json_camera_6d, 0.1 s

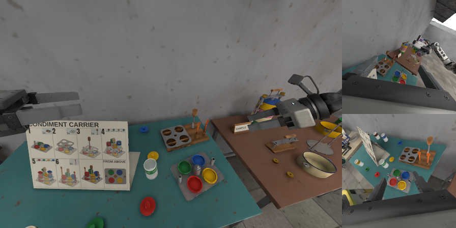R 275 27 384, -71 33 62, 53 -34 78, 70. L -216 -27 252, 78 -20 59, 62 33 -71, 110. Base. Camera 560, 0 -80 -60
{"right": {"position": [0.275, 0.027, 0.384], "rotation": [-0.465, -0.883, -0.071, 0.526, -0.340, 0.780], "gripper": 0.070}, "left": {"position": [-0.216, -0.027, 0.252], "rotation": [0.052, -0.925, -0.377, 0.620, 0.326, -0.714], "gripper": 0.110}, "base": [0.000, 0.000, 0.000]}

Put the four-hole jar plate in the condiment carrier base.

{"right": {"position": [0.279, 0.050, 0.433], "rotation": [-0.348, -0.938, -0.002, 0.579, -0.217, 0.786], "gripper": 0.070}, "left": {"position": [-0.216, -0.027, 0.252], "rotation": [0.052, -0.925, -0.377, 0.620, 0.326, -0.714], "gripper": 0.110}, "base": [0.000, 0.000, 0.000]}
